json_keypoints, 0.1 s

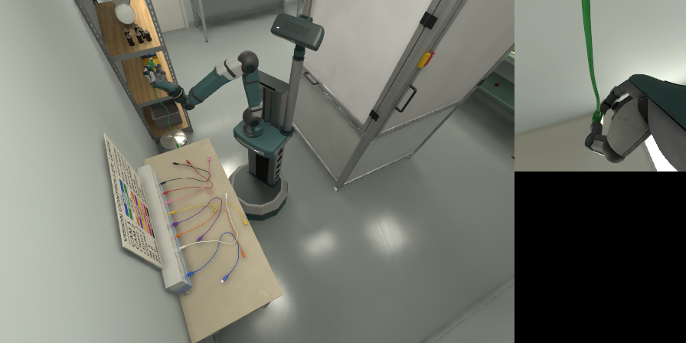R 372 -309 679, -24 -51 83, 91 18 37, 4, tips 18 33 107, 19 59 108, 6 45 63. Base. Camera 855 617 1283, -44 -32 -84, -60 80 1
{"arm": {"points": [400.7, -247.5, 579.5, 361.2, -311.2, 674.0, 383.4, -306.7, 683.1], "thumb": [18.4, 32.7, 106.6], "index": [19.5, 58.9, 108.3], "middle": [6.3, 45.2, 62.8]}, "base": [0.0, 0.0, 0.000]}

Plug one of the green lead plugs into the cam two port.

{"arm": {"points": [400.8, -247.5, 579.6, 363.1, -310.8, 674.9, 381.3, -307.2, 682.4], "thumb": [19.3, 43.9, 101.3], "index": [21.2, 44.3, 98.3], "middle": [6.3, 45.3, 62.9]}}
